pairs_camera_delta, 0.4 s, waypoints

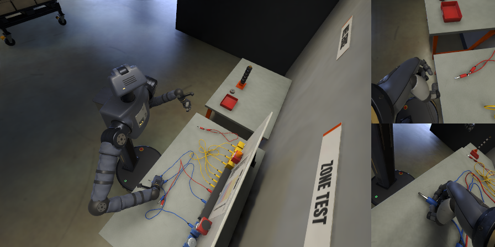R -228 441 1269, -26 51 82, 29 -77 56, 5, tips 18 31 106, 18 59 109, 6 43 74, -10 40 66, -22 39 60. L 33 -110 1512, 21 90 37, -29 42 -86, 14, tips 17 -27 107, 17 -67 108, 6 -44 74, -10 -40 66, -21 -39 59. Base. Camera 1311, 11 -56 -82

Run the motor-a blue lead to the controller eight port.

R: position x=+0 y=+0 z=+0 rotation rx=+0.0 ry=+0.0 rz=+0.0 grip=-5 thumb thumb_x=+1 thumb_y=+11 thumb_z=-5 index index_x=+2 index_y=-10 index_z=-6 middle middle_x=+0 middle_y=+0 middle_z=-3 ring ring_x=+0 ring_y=+0 ring_z=-3 little little_x=+1 little_y=+1 little_z=-2 | L: position x=+0 y=+0 z=+0 grip=-1 thumb thumb_x=+0 thumb_y=+0 thumb_z=-1 index index_x=+0 index_y=+0 index_z=+1 middle middle_x=+0 middle_y=+0 middle_z=+0 ring ring_x=+0 ring_y=+0 ring_z=+0 little little_x=+0 little_y=+0 little_z=-1
